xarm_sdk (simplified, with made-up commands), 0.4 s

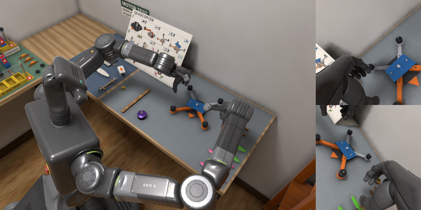R 606 -264 141, 0 0 -100, 73 68 0, 32, tips 15 23 124, 24 70 125, 7 70 125, -10 40 66, -21 39 60. L 586 0 142, 0 1 -100, -98 -20 0, 56, tips 15 -11 124, 21 -82 125, 4 -82 125, -12 -83 121, -28 -85 109. Base. Camera 44 -593 935, 37 54 -76, 82 -57 0
right.set_servo_cartesian([605.7, -264.1, 141.3, 180.0, -0.1, 133.2])
right.set_gripper_position(284)
right.move_thumb(14.7, 23.2, 124.3)
right.move_index(24.3, 70.4, 125.3)
right.move_middle(6.7, 70.1, 125.2)
right.move_ring(-9.7, 40.2, 66.3)
right.move_little(-21.1, 38.6, 59.9)
left.set_servo_cartesian([586.1, 0.0, 142.1, -179.9, 0.3, -78.4])
left.set_gripper_position(498)
left.move_thumb(14.9, -11.1, 124.4)
left.move_index(21.4, -82.3, 125.3)
left.move_middle(4.3, -82.2, 125.3)
left.move_ring(-12.4, -82.7, 121.4)
left.move_little(-27.8, -84.6, 109.5)
base.move(0.0, 0.0, 0.0)

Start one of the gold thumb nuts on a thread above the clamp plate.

right.set_servo_cartesian([606.1, -263.4, 141.9, 180.0, -0.1, 133.2])
right.set_gripper_position(283)
right.move_thumb(14.8, 23.1, 124.3)
right.move_index(24.2, 70.4, 125.3)
right.move_middle(6.7, 69.9, 125.1)
right.move_ring(-9.9, 40.7, 65.3)
right.move_little(-20.9, 38.6, 60.0)
left.set_servo_cartesian([586.0, 0.2, 142.0, -179.8, 0.3, -78.4])
left.set_gripper_position(501)
left.move_thumb(15.0, -11.0, 124.3)
left.move_index(21.3, -82.0, 125.4)
left.move_middle(4.3, -82.0, 125.4)
left.move_ring(-12.3, -82.2, 121.4)
left.move_little(-27.6, -84.0, 109.4)
base.move(1.2, -15.8, 5.6)
